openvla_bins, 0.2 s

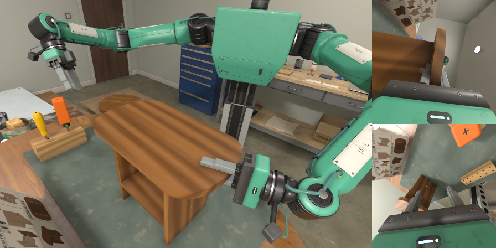R -406 -137 698, 35 91 20, -9 -18 98, 66. L 44 94 426, -93 -24 27, 6 -85 -53, 18. Base. Camera 772, 6 -85 -53

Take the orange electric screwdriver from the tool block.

99 127 144 144 83 144 154 128 128 128 128 128 128 0 128 128 128
